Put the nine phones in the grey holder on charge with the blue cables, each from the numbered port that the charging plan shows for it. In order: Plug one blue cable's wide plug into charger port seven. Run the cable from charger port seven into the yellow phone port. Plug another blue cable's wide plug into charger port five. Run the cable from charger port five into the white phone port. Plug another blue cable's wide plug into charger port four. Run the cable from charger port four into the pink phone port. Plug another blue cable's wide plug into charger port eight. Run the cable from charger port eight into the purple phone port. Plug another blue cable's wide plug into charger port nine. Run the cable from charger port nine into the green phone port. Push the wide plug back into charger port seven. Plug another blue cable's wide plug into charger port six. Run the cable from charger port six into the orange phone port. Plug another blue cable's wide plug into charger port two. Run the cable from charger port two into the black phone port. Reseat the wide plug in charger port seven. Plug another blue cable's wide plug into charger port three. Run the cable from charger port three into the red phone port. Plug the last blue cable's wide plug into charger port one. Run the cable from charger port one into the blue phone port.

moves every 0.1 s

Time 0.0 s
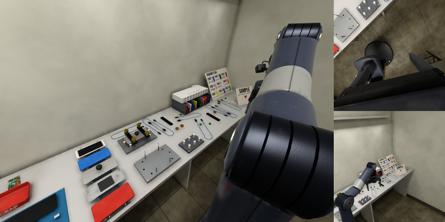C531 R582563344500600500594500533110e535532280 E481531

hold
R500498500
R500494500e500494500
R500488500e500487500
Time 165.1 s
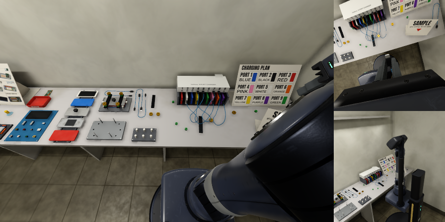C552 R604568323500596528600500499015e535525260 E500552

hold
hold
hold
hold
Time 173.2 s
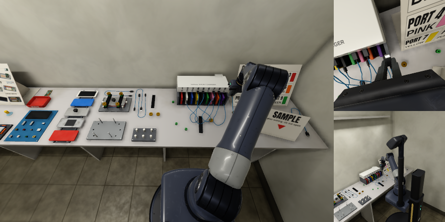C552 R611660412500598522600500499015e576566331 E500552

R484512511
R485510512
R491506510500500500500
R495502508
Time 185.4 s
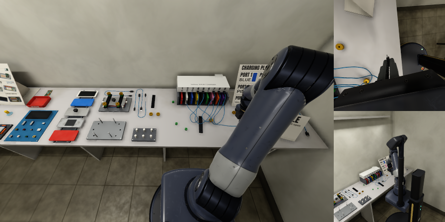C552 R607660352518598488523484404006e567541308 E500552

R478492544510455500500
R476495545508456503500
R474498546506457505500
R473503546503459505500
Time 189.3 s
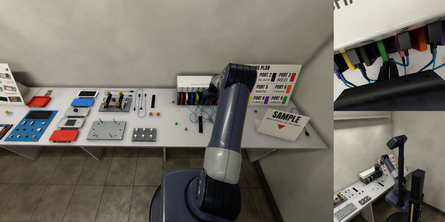C552 R577681411500599512600500499006e561569340 E500552

hold
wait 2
R500499504
R500499503
R500499501
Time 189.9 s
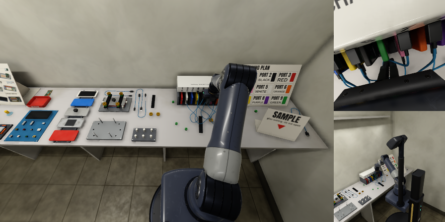C552 R577681411500599512600500499006e560569340 E500552

R500499500501500500512
hold
hold
R500499499
R500498499
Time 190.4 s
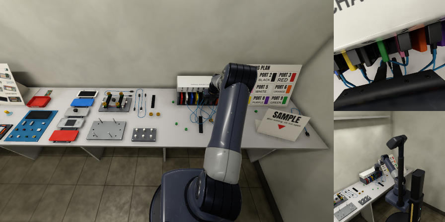C552 R577681411500599513600500499018e560569339 E500552

R500495498
R500490496
R500480492
R500472489
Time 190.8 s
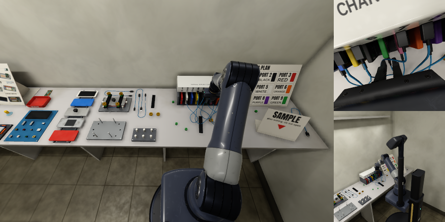C552 R577676409500599513600500499018e560565337 E500552

R500469487
R500470486
R500476489
R500483492
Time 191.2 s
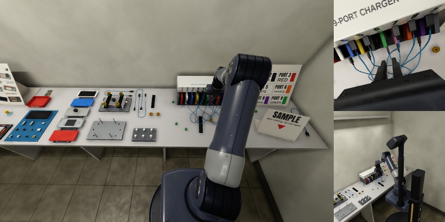C552 R577664405500599513600500499018e559556330 E500552

R501491495
hold
hold
hold
R500503501
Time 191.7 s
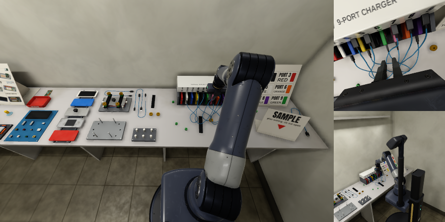C552 R577662403500599513600500499018e559555329 E500552

R499507503
R499513506
R500517508
R500520508
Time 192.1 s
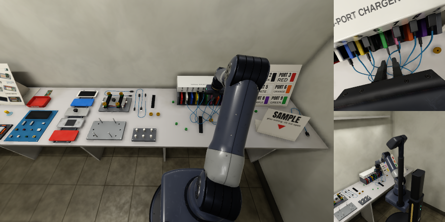C552 R577667406500599513600500499018e559559332 E500552

R500522507
R500521505
R500519503
R500515502
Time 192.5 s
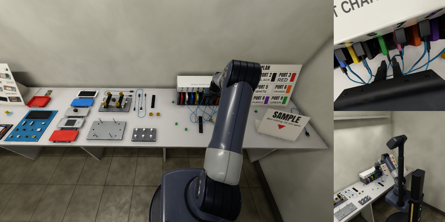C552 R577677409500599513600500499018e560565337 E500552

R500512501
R499508500
R499505499
hold
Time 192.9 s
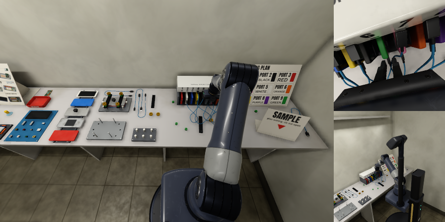C552 R577680410500599513600500499018e560568338 E500552

R500502498
R500501498500500500482
R499501498
hold
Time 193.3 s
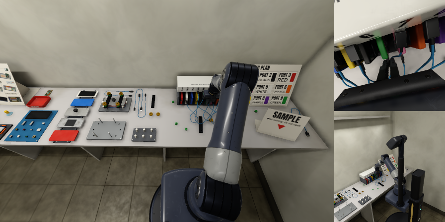C552 R577680410501599514600499499006e560568339 E500552

hold
hold
hold
hold
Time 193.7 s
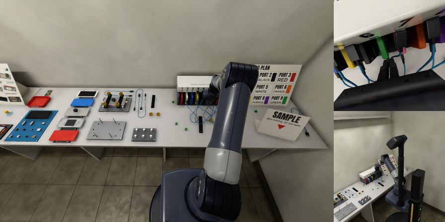C552 R577680410501599514600499499006e560568339 E500552

R499500500
R499500501
R499500504
R499499507
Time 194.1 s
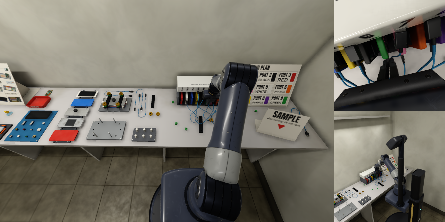C552 R577681410501599513600499499006e560568339 E500552

R499499508
R500499509
hold
hold
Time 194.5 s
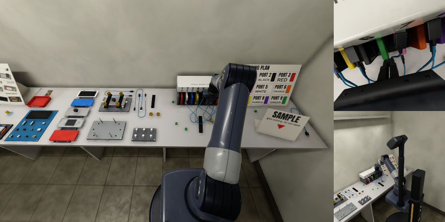C552 R577680411500599511600500499006e560569340 E500552

hold
hold
R499499507
R499499505
R499499503
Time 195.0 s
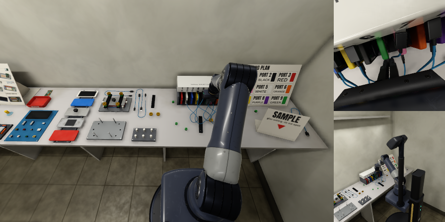C552 R577681410501599512600500499006e560569340 E500552

R500499501502500500512
R500499500
hold
hold
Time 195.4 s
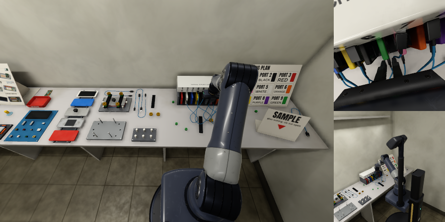C552 R577680410501599513600499499018e560568339 E500552

R499499499500500501500
R499496498
R500490496
R500481492
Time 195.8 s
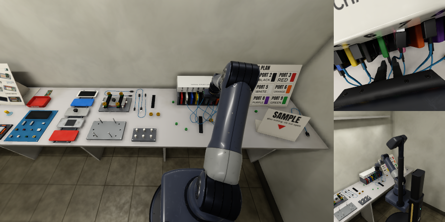C552 R577678409500599513600500499018e560567338 E500552

R500473489
R500468487
R500469486
R500476488
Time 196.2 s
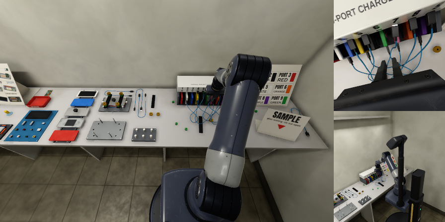C552 R576665404500599514600500499018e559557331 E500552

R501484492
R501492496
R500497498
hold
hold
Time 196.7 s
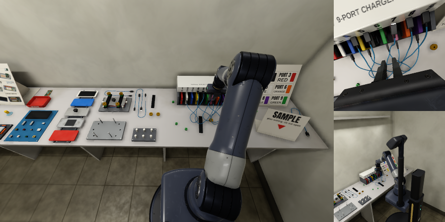C552 R577662402500599513600500499018e559554328 E500552

R501493500500500500510
R502487501
R507483506501500500500
R513482511502500500500
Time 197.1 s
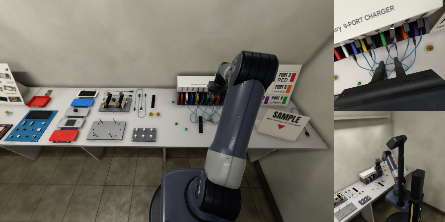C552 R579656405500599514600500499028e559553327 E500552

R517485516502500500500
R518491517502500500500
R514497514502500500500
R510500509
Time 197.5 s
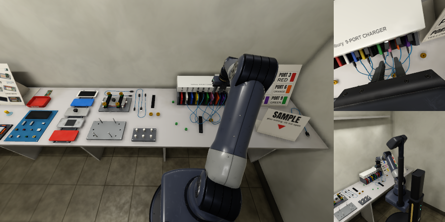C552 R585653412500599517600500499028e562556329 E500552

R505501504
hold
hold
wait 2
R500502502
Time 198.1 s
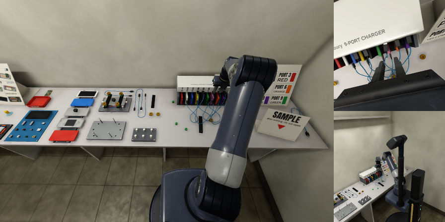C552 R586654412500599517600500499028e563558330 E500552

R500505506501501499500
R499510510501502499500
R499513512501503500500
R499514511500503500500
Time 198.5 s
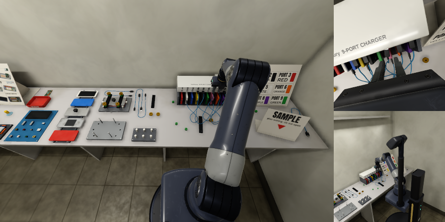C552 R586659417501598518600500496028e563562333 E500552

R500514509
R500513506
R500511503
R500508501
